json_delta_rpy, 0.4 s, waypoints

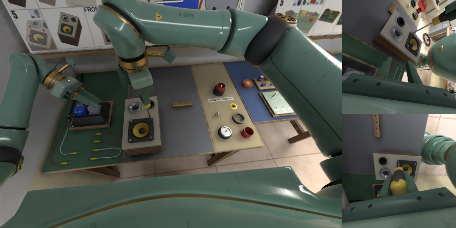R 389 57 275, 0 -1 -100, -95 -32 0, 31. L 445 267 186, -25 -70 -67, -83 -20 52, 40. Base. Head -5 59. Camera 126 -5 595, 51 -4 -86, -9 -100 0

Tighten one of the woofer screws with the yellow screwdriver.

{"right": {"position": {"x": -2.5, "y": 1.4, "z": -0.6}, "rotation": {"roll": 0.3, "pitch": 0.3, "yaw": -37.5}, "grip": 0.01}, "left": {"position": {"x": 0.0, "y": -0.2, "z": -0.1}, "rotation": {"roll": 0.0, "pitch": -0.1, "yaw": -0.1}}, "base": {"forward": 0.1, "left": 0.2, "turn_left": 0.0}}
